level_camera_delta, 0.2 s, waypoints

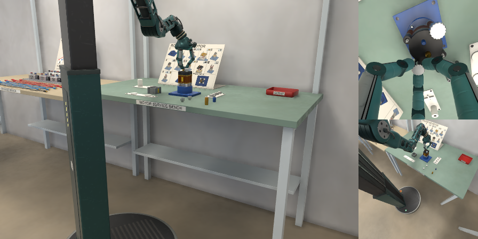R 25 164 1709, 0 100 0, -99 0 -12, 16, tips 0 -16 151, 14 8 151, -15 8 151. Base. Camera 1166, 0 26 96, 100 0 0

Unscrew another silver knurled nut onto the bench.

R500500499500441500485t500509496i487493493m514492493 B500500500
